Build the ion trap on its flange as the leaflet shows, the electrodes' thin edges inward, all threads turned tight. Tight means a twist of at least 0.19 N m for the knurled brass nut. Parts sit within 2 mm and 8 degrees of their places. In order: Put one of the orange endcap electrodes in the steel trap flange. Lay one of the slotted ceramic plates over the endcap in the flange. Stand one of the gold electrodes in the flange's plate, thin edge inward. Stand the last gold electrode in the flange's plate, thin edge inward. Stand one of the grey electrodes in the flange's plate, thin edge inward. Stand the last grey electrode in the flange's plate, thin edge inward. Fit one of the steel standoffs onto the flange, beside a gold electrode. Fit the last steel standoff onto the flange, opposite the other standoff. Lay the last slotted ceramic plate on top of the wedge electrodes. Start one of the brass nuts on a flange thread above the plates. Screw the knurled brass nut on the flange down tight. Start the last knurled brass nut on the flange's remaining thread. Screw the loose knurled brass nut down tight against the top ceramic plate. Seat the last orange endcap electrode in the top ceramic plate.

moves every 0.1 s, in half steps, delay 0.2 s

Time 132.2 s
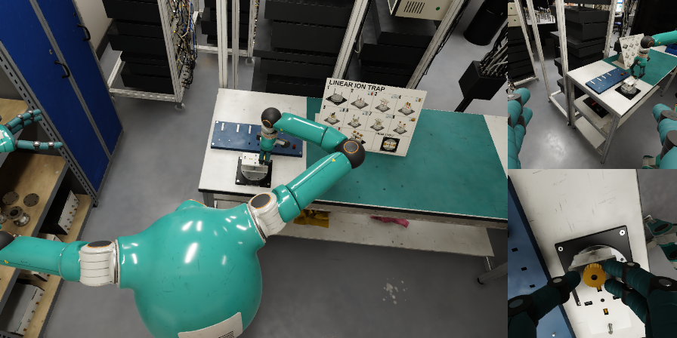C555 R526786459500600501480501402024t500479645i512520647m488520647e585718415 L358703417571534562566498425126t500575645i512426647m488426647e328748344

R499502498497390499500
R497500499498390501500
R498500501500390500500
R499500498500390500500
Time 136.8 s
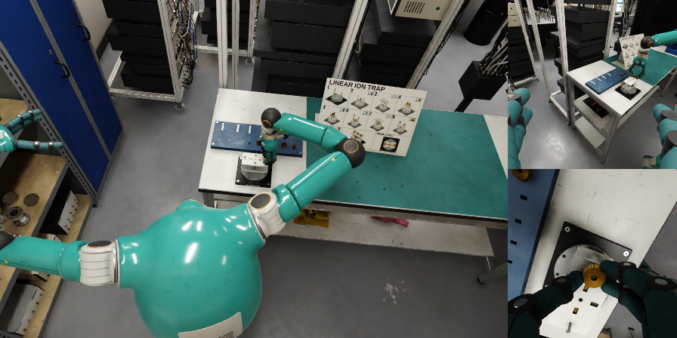C555 R526786459500600501525501403016t500483645i512516646m488516646e585718415 L358703417571534562566499425126t500575645i512426647m488426647e328748344

R500498500500610500500
R502498499500608500500
R502498499500610500500
R499498498500610500500
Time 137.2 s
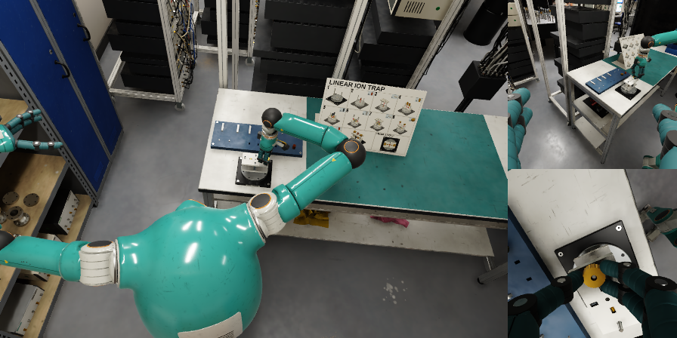C555 R526786459500600501446501416016t500483645i512516646m488516646e586718414 L358703417571534562566499425126t500575645i512426647m488426647e328748344

R499498498502610499500
R498498501502610499500
R499500503500604500500
R500500500500564500500
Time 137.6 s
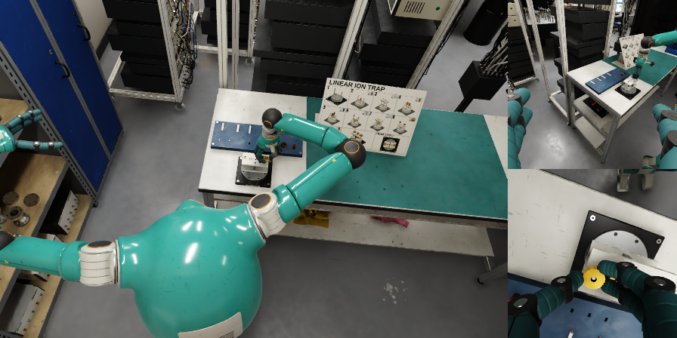C555 R527786459500600501402500482016t500483645i512514646m488517646e586718414 L358703416571534562566499425126t500575645i512426647m488426647e328748344

R501500502500522500500
hold
Ri500498499m500493498
Rt500506498m500494498
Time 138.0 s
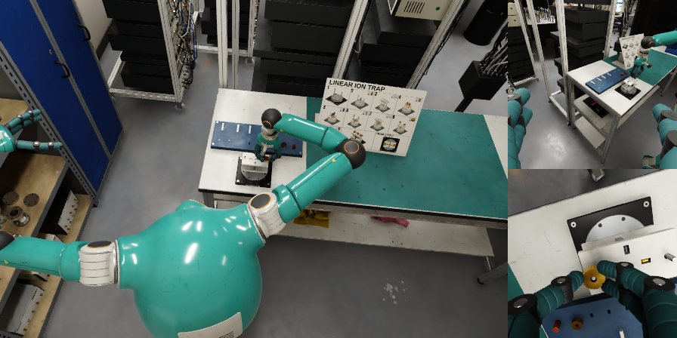C555 R527786458501600501405500530015t500482645i512513646m488517646e586718414 L358703416571534562566499425126t500575645i512426647m488426647e328748344

Rt500502500i500499500m500498500
R500500504500492500500t500499500i500501500m500501500e500494500
R500500504500456500500t500498500i500502500m500502500e498492501
R502500504500418500500t500497500i500504500m500503500
R502500504500400500500
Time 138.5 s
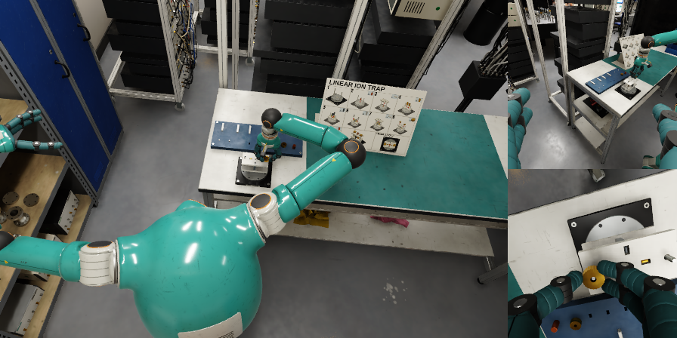C555 R526786458500600500403500524017t500481646i512514646m488517647e586717414 L358703416571534562566499425126t500575645i512426647m488426647e328748344

R501500502500396500500
R500502500500396500500
R500502500500396500500
R498500501500396500500
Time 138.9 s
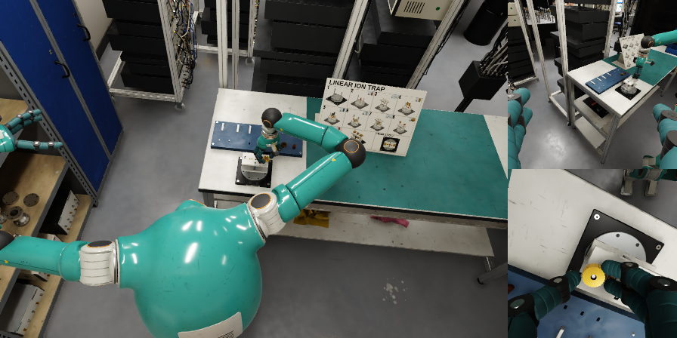C555 R527786459500600501412501453023t500479646i512518646m488520647e586717414 L358703417571534562566499425126t500575645i512426647m488426647e328748344

R498500501500396500500
R500500500499398498500
R500500500499398498500
R498500501498396501500
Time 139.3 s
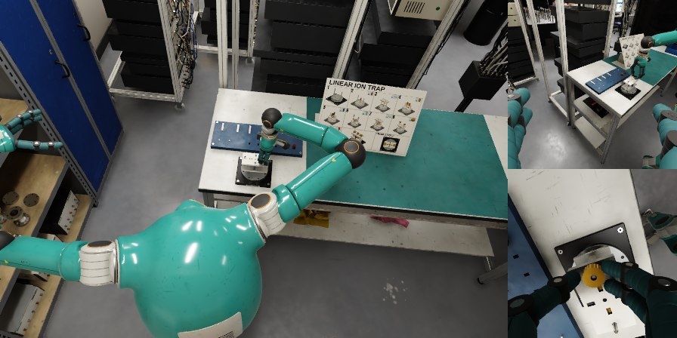C555 R526786459500600501471501404023t500479646i512518646m488520647e586718414 L358703417571534562566499425126t500575645i512426647m488426647e328748344

R497500499498396501500i500502500e498494501
R499500498500396500500
R500498500500396500500
R500500500500398500500i500502501m500501500
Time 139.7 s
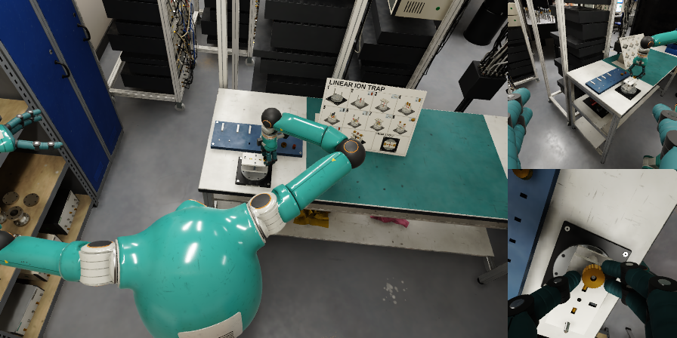C555 R526786459500600501546501411023t500479646i512518646m488520647e585718415 L358703417571534562566499425126t500575645i512426647m488426647e328748344

R499500498500398500500
R499500498500396500500t500499500
R500500500500402500500
R500500500500440500500
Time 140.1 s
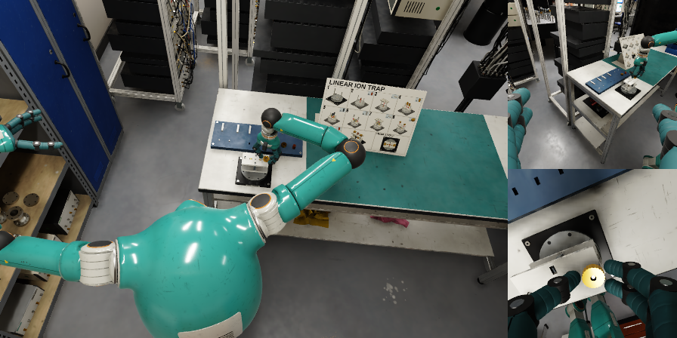C555 R526786459500600501595500469025t500479646i512521647m488521647e586718415 L358703417571534562566499425126t500575645i512426647m488426647e328748344

hold
hold
R500500500500500500500
hold
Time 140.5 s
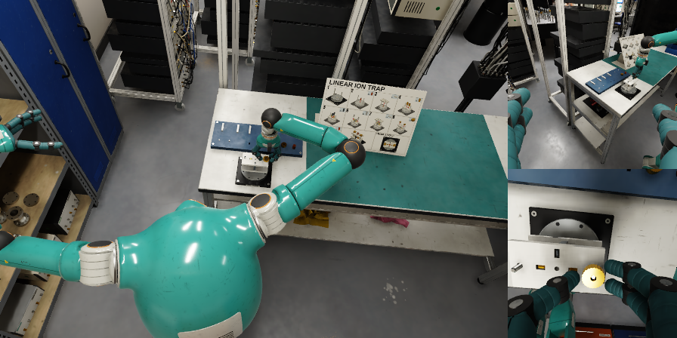C555 R526786459500600501600500506026t500478646i512521647m488521647e586718415 L358703417571534562566499425126t500575645i512426647m488426647e328748344

Rt500504500i500495500m500496500
Rt500505500m500495500
Rt500505500i500494500m500495500
Rt500501500i500494500m500495500
Ri500494500m500499500
Rt500510496i500493497m500493497
Rt500520491i500487494m500486494
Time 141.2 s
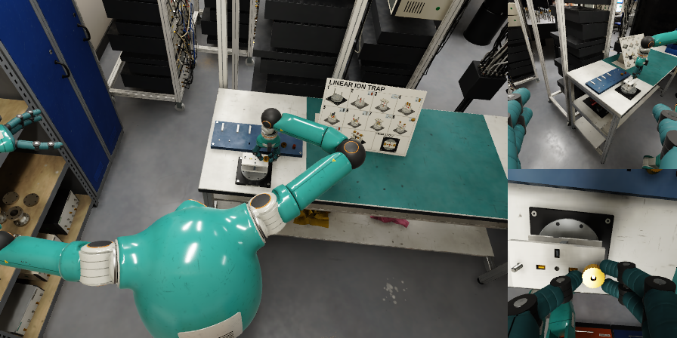C555 R526786459500600501600500505018t500480646i512515648m488517647e586718415 L358703417571534562566499425126t500575645i512426647m488426647e328748344

Rt500521490i500486493m500486494
R500500500500506500500t500519492i500488494m500488495
R500500500500544500500i500487494m500487495
R500498500500586500500i500486494
R500498500500604500500t500521491i500485494m500485494
R500500496500606500500t500523489i500485493m500481492
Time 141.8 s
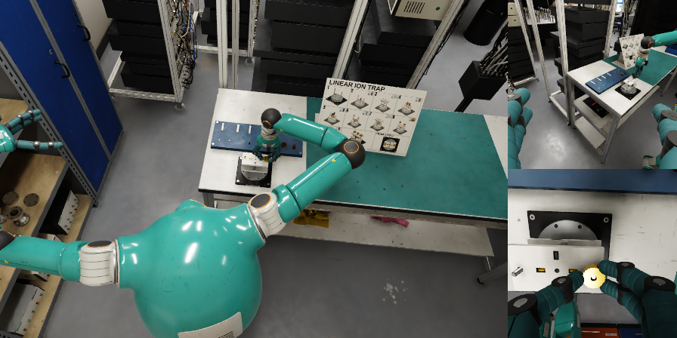C555 R526786459500600501600500492015t500483645i512514646m488515646e586718415 L358703417571534562566499425126t500575645i512426647m488426647e328748344

R500498496500606500500t500524488i500484493m500479491e501492497
R497498495500600500500
R497498495500564500500
Ri500486494
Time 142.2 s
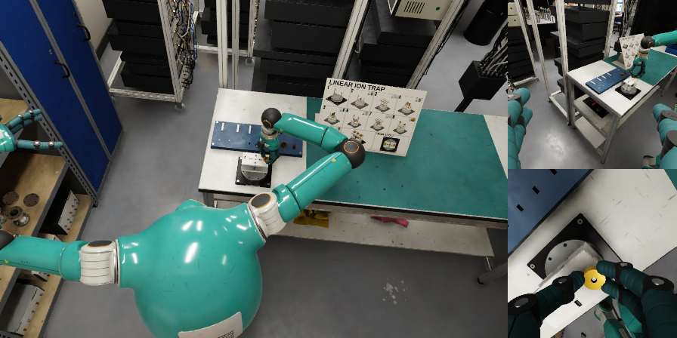C555 R526786460500600501565501424013t500484645i512512645m488516646e585718415 L358703417571534562566499425126t500575645i512426647m488426647e328748344

Ri500489495m500478491
hold
Rt500518492i500493497m500483494
Rt500506498i500497499m500494498
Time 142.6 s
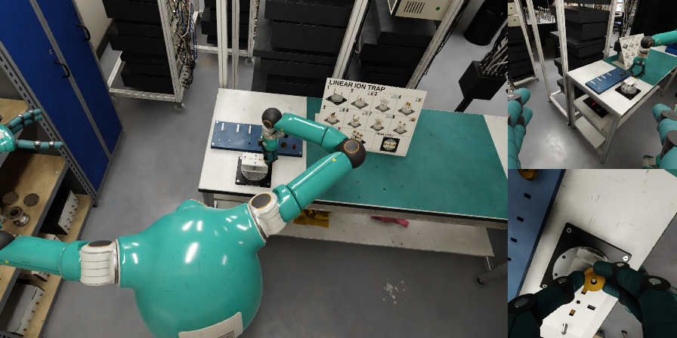C555 R527786460501600501541501409013t500483645i512510645m488517647e586718415 L359703417571534562566499425126t500575645i512426647m488426647e328748344

Rt500499500i500501500m500501500
Rt500498500i500502500m500502500
Rt500497500i500503500m500503500
Rt500497500i500503500m500504500
R495500498t500496500i500509500
Rt500495500i500510500
Rt500498500i500510500
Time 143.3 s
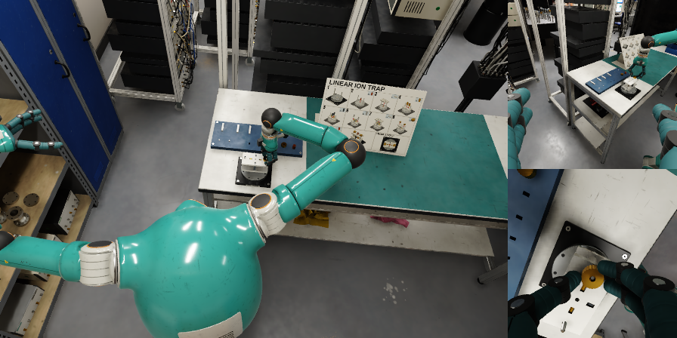C555 R526786459501600501541501409021t500479645i512514646m488520647e585718415 L358703417571534562566499425126t500575645i512426647m488426647e328748344

Ri500505500
Ri500501501
R500500500500502500500i500498501
R500498500
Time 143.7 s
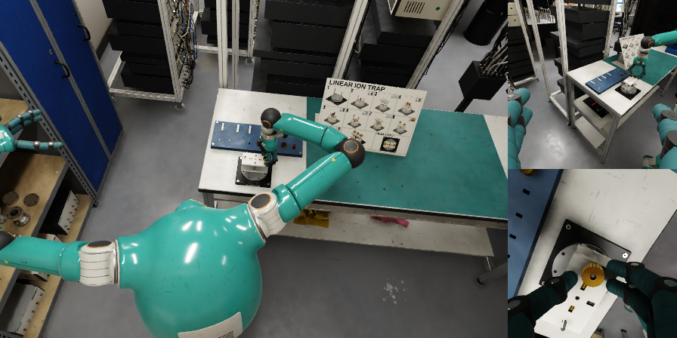C555 R526786459500600501541501409030t500476645i512524646m488522647e585718415 L358703417571534562566499425126t500575645i512426647m488426647e328748344

R500484500500498500500i500499500
R501470502500494500500
R506468508500482500500
R513474516500468500500
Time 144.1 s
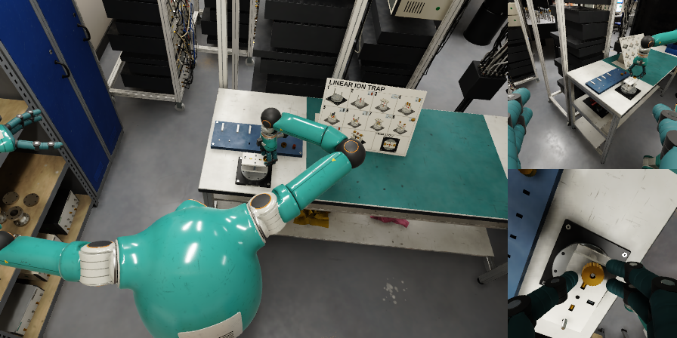C555 R526784459500600501541501409029t500476645i512523647m488522647e585717415 L358703417571534562566499425126t500575645i512426647m488426647e328748344

R516484523500462500500
R519494528500462500500
R520502530500464500500
R520504530500464500500
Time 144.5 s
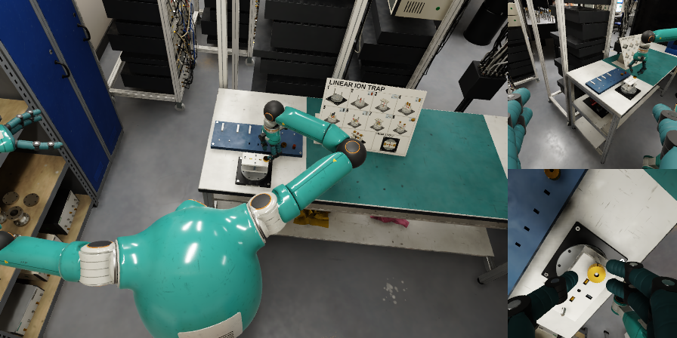C555 R528779462500600501559501419029t500476645i512523647m488522647e585716414 L358703417571534562566499425126t500575645i512426647m488426647e328748344

R518508531500462500500
R518510531500462500500
R519512528500462500500
R519512528500462500500
